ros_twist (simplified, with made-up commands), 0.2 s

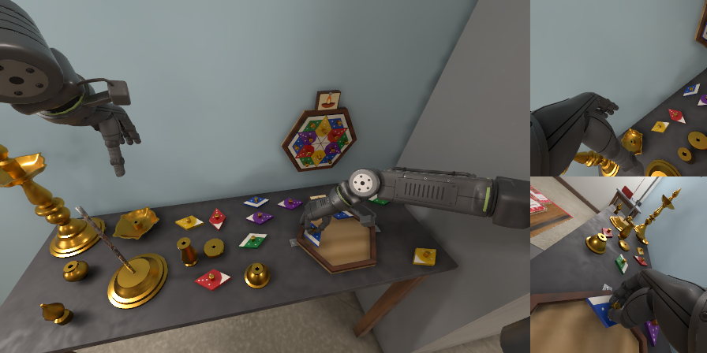R 460 -240 51, 1 0 -100, 29 96 0, 6, tips 13 29 104, 20 47 105, 5 49 105, -8 34 52, -18 34 47. L 503 139 342, 0 0 -100, -100 1 0, 81, tips 13 10 103, 18 -89 104, 3 -90 105, -11 -90 102, -24 -88 86. Base. Camera 142 -26 554, 74 -18 -65, -23 -97 0

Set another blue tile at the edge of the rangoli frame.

right_twist: {linear: {x: 0.002, y: 0.000, z: -0.004}, angular: {x: 0.00, y: 0.00, z: 0.00}}
right_gripper: {position: 0.000}
right_thumb: {thumb_x: 0.000, thumb_y: 0.000, thumb_z: 0.000}
right_index: {index_x: 0.000, index_y: 0.000, index_z: 0.000}
right_middle: {middle_x: 0.000, middle_y: 0.000, middle_z: 0.000}
right_ring: {ring_x: 0.000, ring_y: 0.000, ring_z: 0.000}
right_little: {little_x: 0.000, little_y: 0.000, little_z: 0.000}
left_twist: {linear: {x: 0.000, y: 0.000, z: 0.000}, angular: {x: 0.00, y: 0.00, z: 0.00}}
left_gripper: {position: 0.081}
left_thumb: {thumb_x: 0.000, thumb_y: 0.000, thumb_z: 0.000}
left_index: {index_x: 0.000, index_y: 0.000, index_z: 0.000}
left_middle: {middle_x: 0.000, middle_y: 0.000, middle_z: 0.000}
left_ring: {ring_x: 0.000, ring_y: 0.000, ring_z: 0.000}
left_little: {little_x: 0.000, little_y: 0.000, little_z: 0.000}
cmd_vel: {linear: {x: 0.000, y: 0.000}, angular: {z: 0.00}}
